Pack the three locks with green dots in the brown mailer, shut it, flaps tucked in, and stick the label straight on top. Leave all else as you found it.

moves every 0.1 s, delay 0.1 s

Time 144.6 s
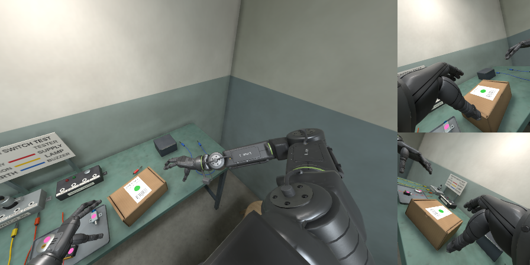C539 R473627335443582493420447529081t513490603i518589604m503589605r490590602l477586587e583573325 L418622289532573560529553420081t513510603i518411604m503410605r489410602l477412586e436626180

hold
hold
hold
hold
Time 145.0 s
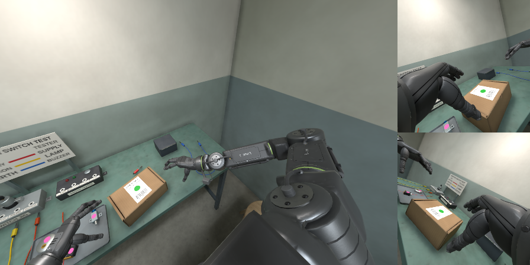C539 R473627335443582493420447529081t513490603i518589604m503589605r490590602l477586587e583573325 L418622289532573560529553420081t513510603i518411604m503410605r489410602l477412586e436626180

hold
hold
hold
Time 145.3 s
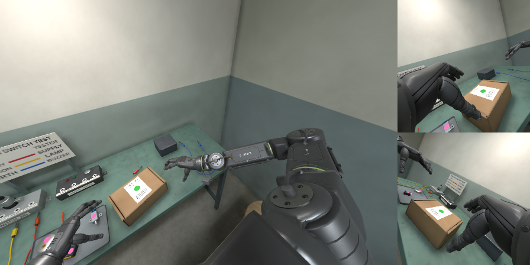C539 R473627335443582493420447529081t513490603i518589604m503589605r490590602l477586587e583573325 L418622289532573560529553420081t513510603i518411604m503410605r489410602l477412586e436626180

hold
hold
hold
hold
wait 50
done
